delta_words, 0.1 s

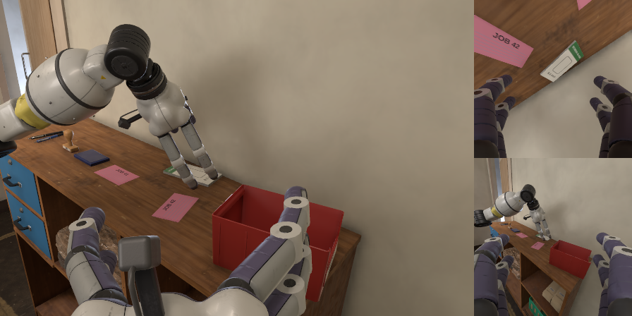R -34 247 334, 0 7 100, 99 -16 1, 202, tips 29 -117 235, 29 116 235, -29 116 235, -29 -116 235. L -110 382 910, 32 81 48, -35 -37 86, 194, tips 29 110 235, 29 -110 235, -29 -110 235, -29 110 234. Camera 1472, 2 41 91, 100 -5 0

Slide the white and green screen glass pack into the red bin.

R right 0 tipaway 0 L left 3 down 10 away 23 tipnear 8 ccw 11 tipright 3 close 1t500500499i500500499m500500499r500500500
